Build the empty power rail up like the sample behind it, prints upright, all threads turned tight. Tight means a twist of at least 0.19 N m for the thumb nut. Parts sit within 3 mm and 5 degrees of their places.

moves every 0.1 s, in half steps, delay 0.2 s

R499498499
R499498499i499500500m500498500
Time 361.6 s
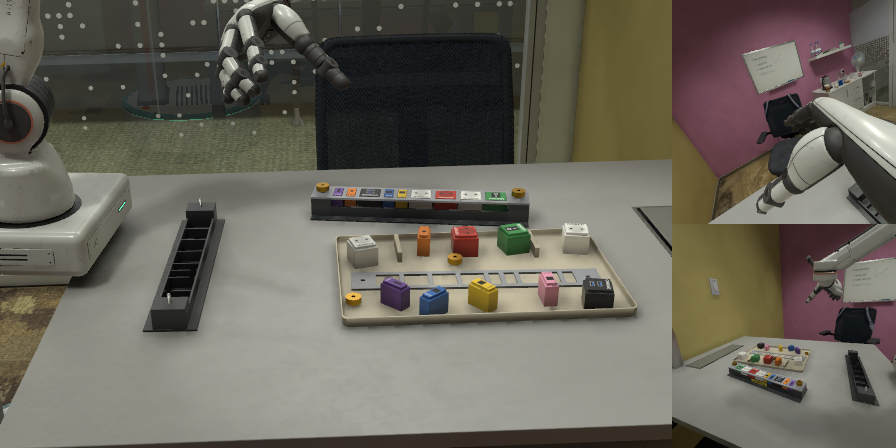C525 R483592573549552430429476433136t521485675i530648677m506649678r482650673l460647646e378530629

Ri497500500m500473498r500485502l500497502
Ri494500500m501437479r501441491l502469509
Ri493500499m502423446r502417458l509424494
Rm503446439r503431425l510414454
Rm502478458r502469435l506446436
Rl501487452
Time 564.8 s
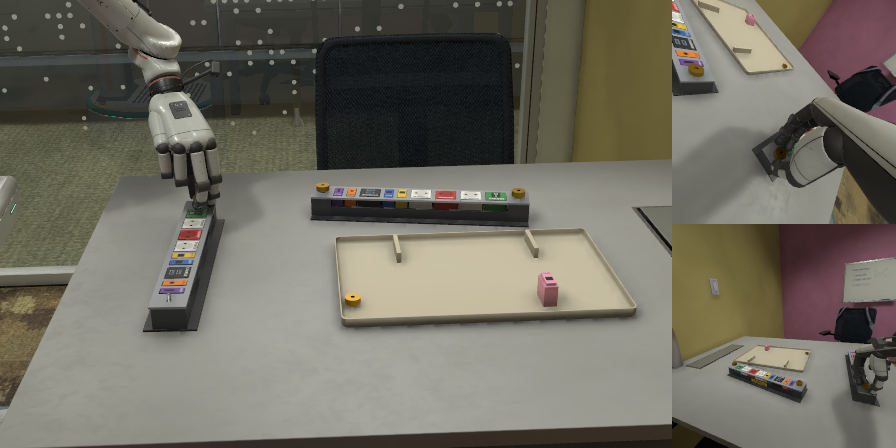C525 R432671659499600499552500415027t521542676i534590678m509590678r486557592l469556582e350536640

R496498498501442499500t501503499i499499499m500500499r500500499l500500499
R496498498501468499500t501508497i499497498m500498498r500500496l500500496
Rt501512497i499494498m499495498l501501496
Rr500500496l501501496
Rt500507498r500500496l501501497
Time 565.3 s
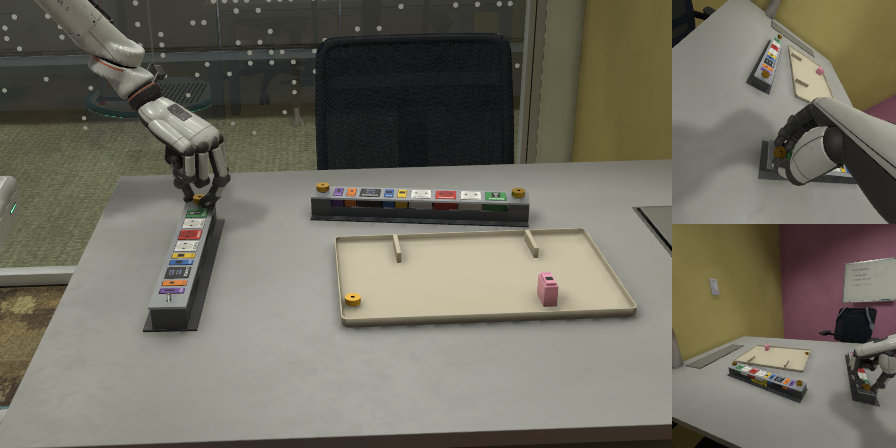C525 R432671659500600499593500464018t522547676i534587678m509586677r486557592l470556583e340531630

Rt500505499i499495499m500498500r500500496l501501497
Rr500501496l500501497
R500498500500504500500t500506499r500501496l500501497
R500498500500522500500t500507498i499494498m500497499r499501496l500501497
R500498500501546499500
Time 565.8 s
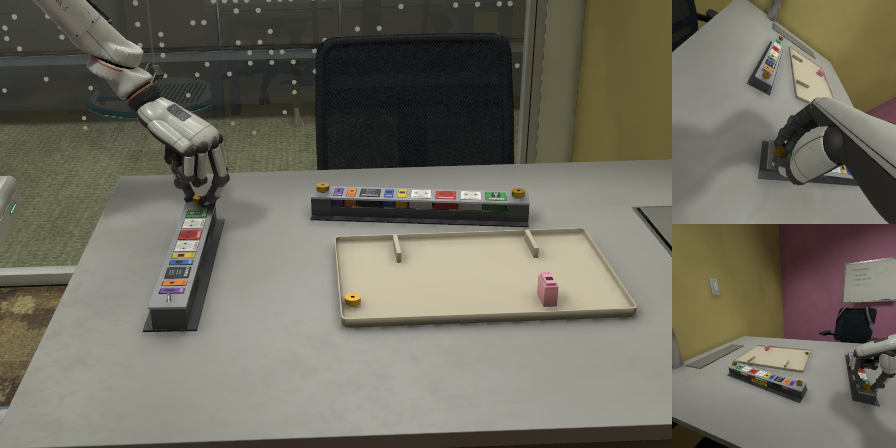C525 R432671659500600500593500464016t522548676i534586678m508585677r486557586l470558577e340530630

R501498499500570500500t501508498m500496499r499501497l500501497
R501498499500590500500t502510498i499494499
R500500500499602501500t502512497m500496499r500502498
R500500500499604501500t502513496i499494498m500496498
R501500499499610501500t502512497i499494498r500502499
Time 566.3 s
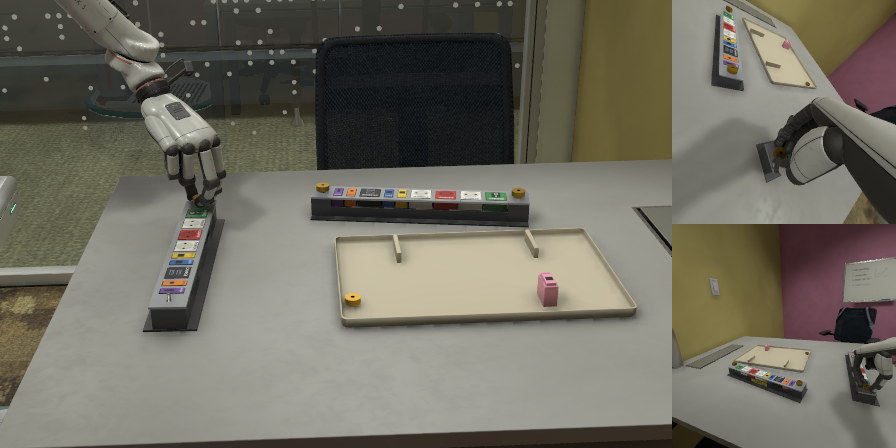C525 R432671660501600500564500423016t521547676i534585678m509584677r486559581l469559573e347534638

R500500497500610503500t502509497i499495498m500497498
R502500496501610501500m500497499
R502500496501608501500t502510497
R502498496501608501500t502512497m500496499
R502498496501610501500i499494498m500496498
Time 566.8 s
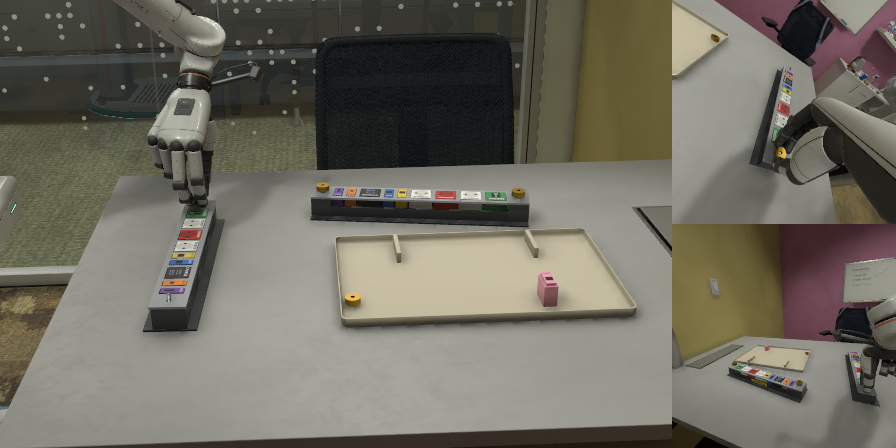C525 R432671660501600499467499405016t521547676i534585678m509584677r486561580l469559572e366547648

R500500494503608500500t503513497m500495498
R500498494503604500500t502509498i499495499m500496499
R499498496503586500500t501503499i499499500m500499500
R499498496503568500500t500499500i500501500m500501500
R499498496503538500500i500502500m500502500
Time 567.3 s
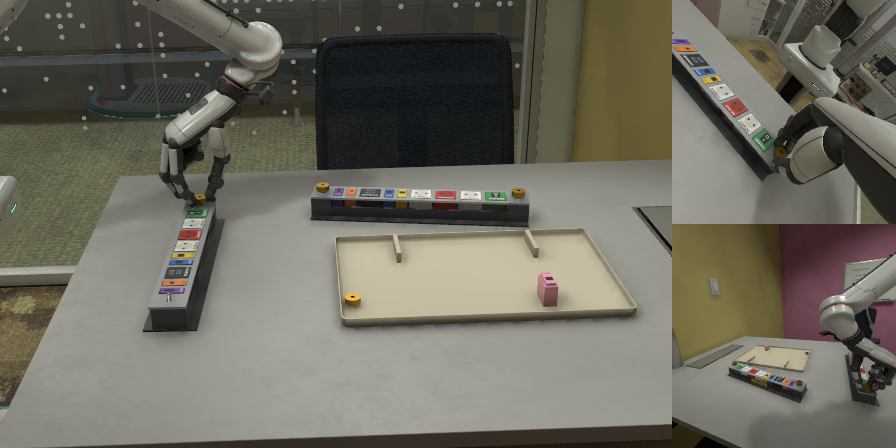C525 R432671660500600498403500477015t521547676i534585678m509584677r486561580l469559572e380556641

R499498496503508500500t500499500i500502500m500503500
R499500496503474500500t500498500i500503500m500503500
R499500499501446499500t500497500i500503500m500503500
R499498499501422499500
R499498501500402500500i500502500m500502500r500499502l501498503
